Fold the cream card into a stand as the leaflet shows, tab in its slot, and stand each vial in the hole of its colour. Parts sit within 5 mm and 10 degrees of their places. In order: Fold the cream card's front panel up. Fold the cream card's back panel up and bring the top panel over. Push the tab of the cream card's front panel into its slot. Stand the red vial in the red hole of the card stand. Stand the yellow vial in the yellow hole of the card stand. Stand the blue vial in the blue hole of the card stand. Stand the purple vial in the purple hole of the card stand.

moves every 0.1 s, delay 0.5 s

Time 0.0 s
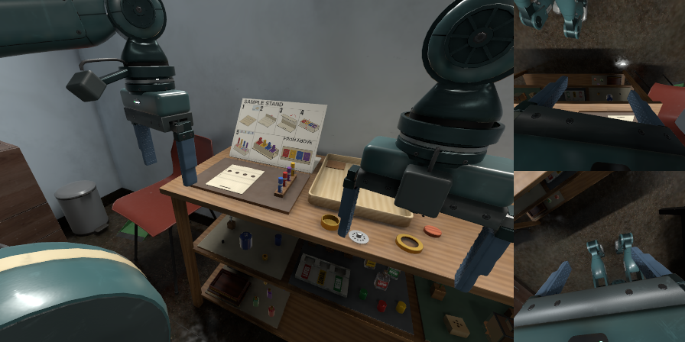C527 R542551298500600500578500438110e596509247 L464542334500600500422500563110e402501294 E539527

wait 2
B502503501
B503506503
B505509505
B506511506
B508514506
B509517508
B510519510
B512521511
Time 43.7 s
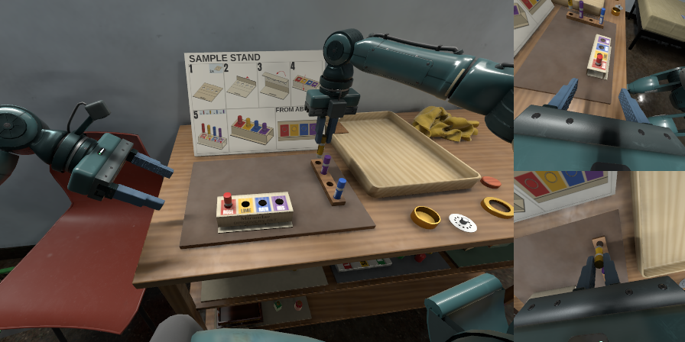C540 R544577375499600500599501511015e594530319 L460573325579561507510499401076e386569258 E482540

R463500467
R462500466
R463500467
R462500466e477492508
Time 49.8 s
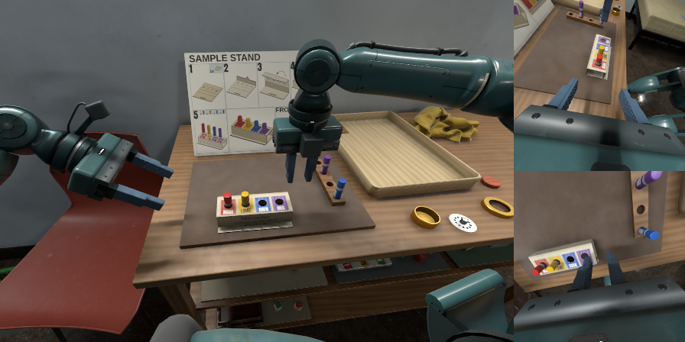C540 R523576336500600500599500511027e598528316 L460573325579561507510498401076e386569258 E482540

hold
R501500500
hold
hold
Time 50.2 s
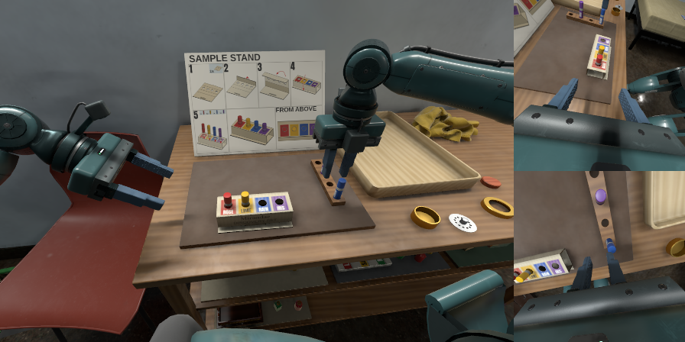C540 R542576340500600500599500511027e610532306 L460573325579561507510499401076e386569258 E482540

hold
R500510500
R500519500
R501522499
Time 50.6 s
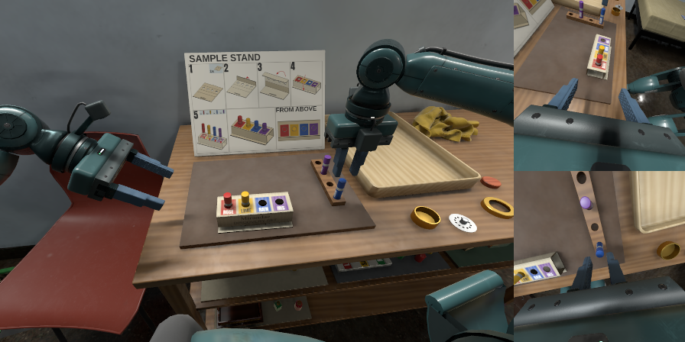C540 R548577342500600500599500511027e613533304 L460574325579561507510499401076e386569258 E482540

R500519499
R500511500
hold
hold
hold
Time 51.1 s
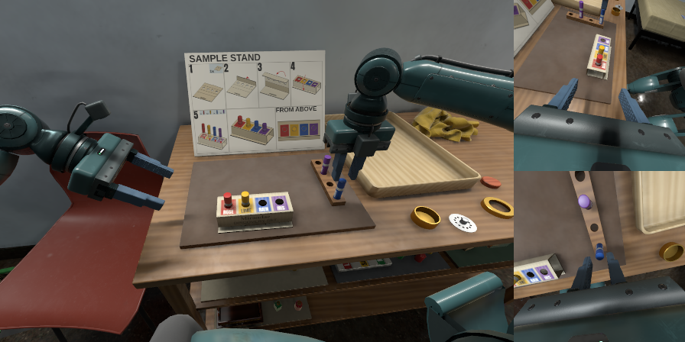C540 R548580342500600500599500511027e613534304 L460573325579561507510499401076e386569258 E482540

R500500500500500500483
hold
hold
hold
R500494500e499494500
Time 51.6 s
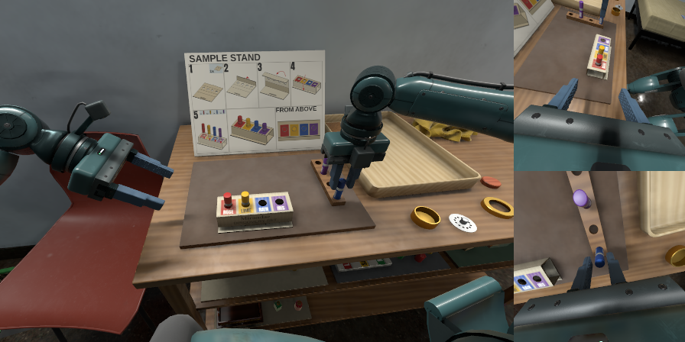C540 R548586341500600500599500511027e614536304 L460573325579561507510499401076e386569258 E482540

R500484500
R498475500
R496471499
R489475498
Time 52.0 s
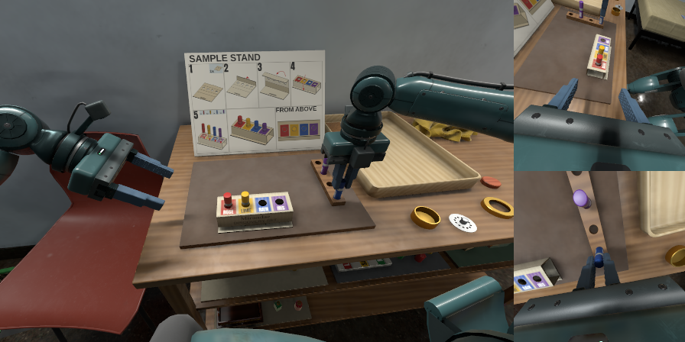C540 R548586341500600500599500511015e614536304 L460573325579561507510499401076e386569258 E482540

R479484496
R469492494
R461497491
R454500489
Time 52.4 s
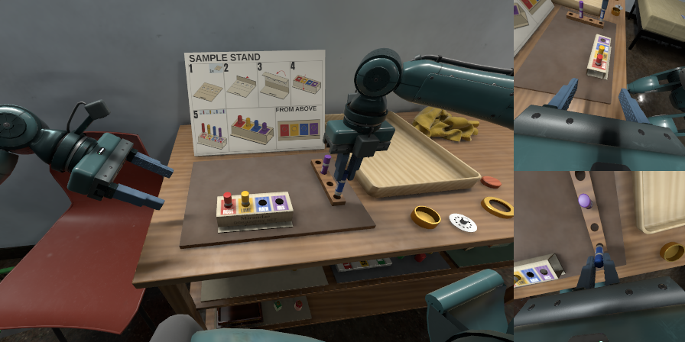C540 R548580341500600500599500511015e613533304 L460573325579561507510498401076e386569258 E482540

R450500489e465488524
R452500490500500501500e464488521
R455500490e463492519
R460501490e467493515
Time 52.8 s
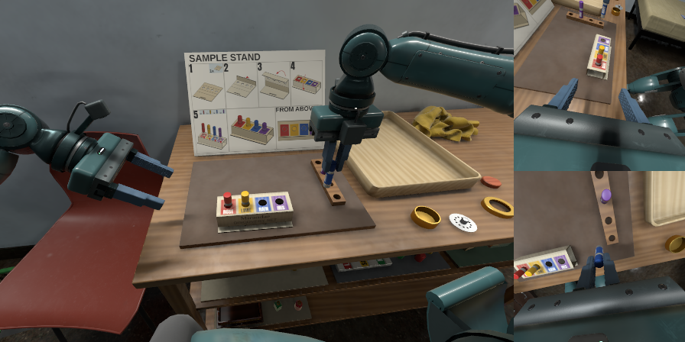C540 R538572339501600500599499511015e607529309 L460573325579561507510499401076e386569258 E482540

R468501492
R478504495
R489509498
R496509499
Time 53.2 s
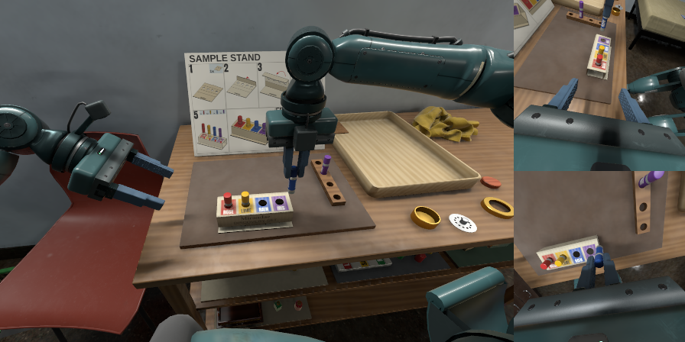C540 R519572335501600500599499511015e593525319 L460573325579561507510499401076e386569258 E482540

R499505499
hold
hold
hold
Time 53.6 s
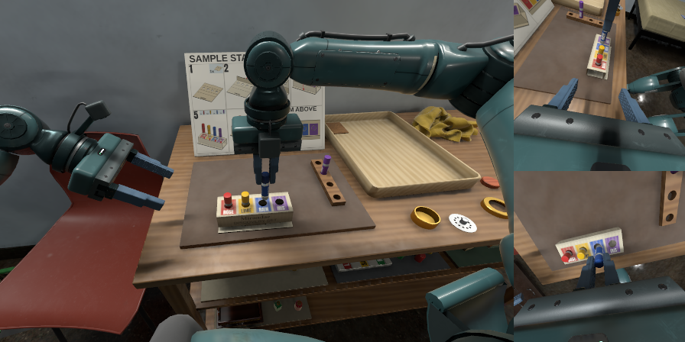C540 R505573331500600500599500511015e580523324 L460574325579561507510499401076e386569258 E482540

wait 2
R500500500
R500501500
R500503500
R500504500
R500505499
R500505499
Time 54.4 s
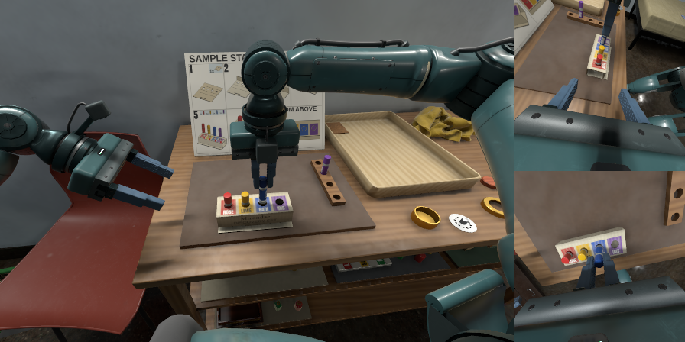C540 R504575331500600500599500511015e579524325 L460574325579561507510499401076e386569258 E482540

R500505500
R500505500
R500505500
R500505500
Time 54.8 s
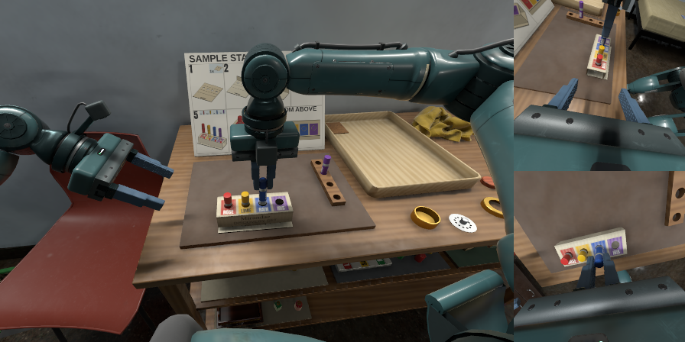C540 R504577331500600500599500511015e579524325 L460574325579561507510499401076e386569258 E482540

R500506500
R500506500
R500505500
R500505500
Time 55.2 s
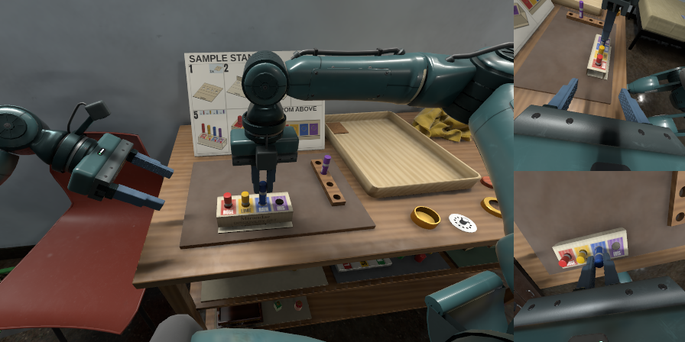C540 R504579331500600500599500511015e579525325 L460574325579561507510499401076e386569258 E482540

R500505500
R500505500
R500505500
R500505500
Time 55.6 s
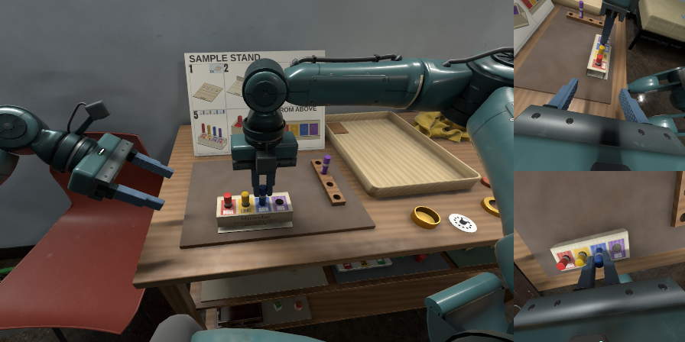C540 R504581331500600500599500511015e579527325 L460574325579561507510499401076e386569258 E482540

R500505500
R500504500
hold
hold
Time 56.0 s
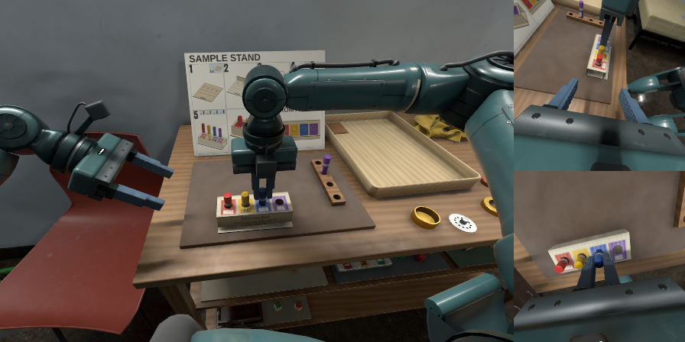C540 R504584331500600500599500511015e579528326 L460574325579561507510499401076e386569258 E482540

R500501500500500500512
hold
hold
hold
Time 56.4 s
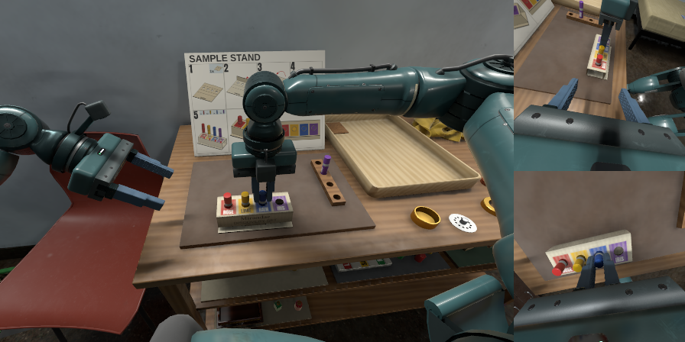C540 R504585331500600500599500511015e579529326 L460574325579561507510499401076e386569258 E482540

R500498500
R500489500
R500480500
R502477502
R506480505
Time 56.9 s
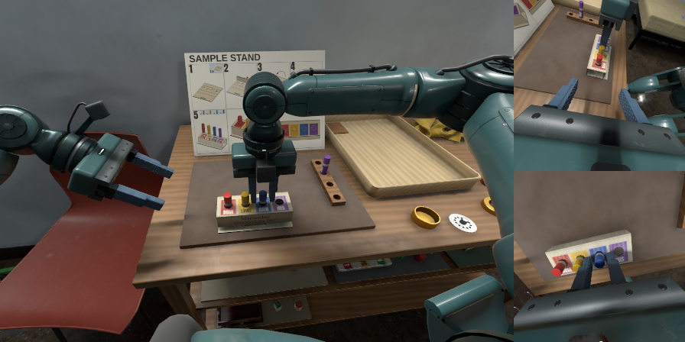C540 R504586331500600500599500511027e579529326 L460574325579561507510499401076e386569258 E482540

R513487511
R521495516e517499493
R529500522e524501490
R536502527
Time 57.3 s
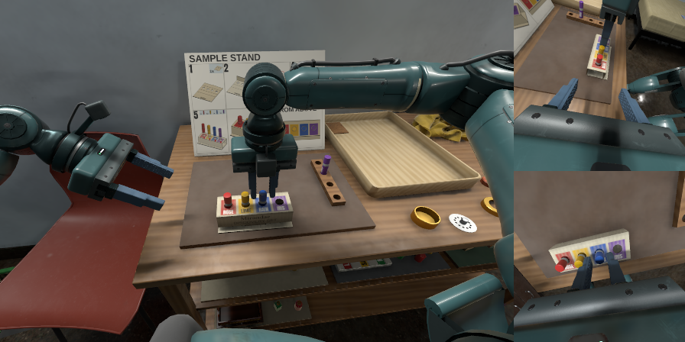C540 R504581331500600500599500511027e579527325 L460574325579561507510499401076e386569258 E482540

R539502530
R539502530
R540502531
R539502530
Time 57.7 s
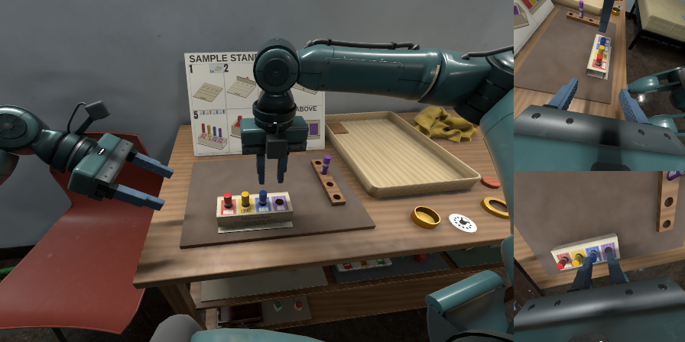C540 R508575334500600500599500511027e584525323 L460574325579561507510499401076e386569258 E482540

R536502527
R531501524e509499493
R524501519e505499496
R518500514
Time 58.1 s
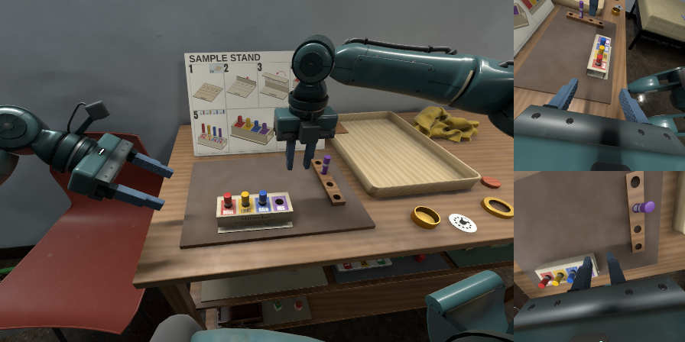C540 R524576346500600500599500511027e595528318 L460574325579561507510499401076e386569258 E482540

R509501507
hold
hold
R500500500
